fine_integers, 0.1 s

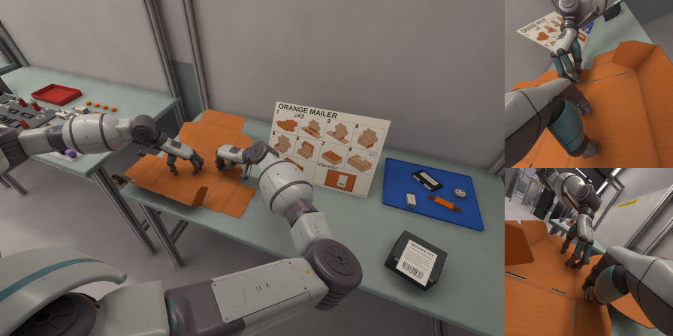R 760 -47 40, 10 41 -91, 21 88 42, 0, tips 19 51 153, 30 63 154, 6 64 154. L 702 98 21, 0 1 -100, -46 89 1, 63, tips 19 -9 152, 29 -87 152, 6 -96 153. Base. Camera 133 -469 772, 65 29 -71, 38 -92 -3
76018,-4715,3955,3536,29993,6632,0,1862,5095,15322,2959,6285,15428,589,6377,15426,70199,9754,2131,-7380,30513,118,6262,1924,-853,15249,2923,-8680,15236,615,-9631,15278,0,0,0

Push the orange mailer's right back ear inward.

76351,-4841,3554,3550,30018,6640,0,2162,5795,15122,2929,5952,15314,599,6196,15294,70196,9534,279,-7384,30547,173,6465,2129,-1493,15271,2953,-9937,15456,559,-10003,15401,-10,-1,2
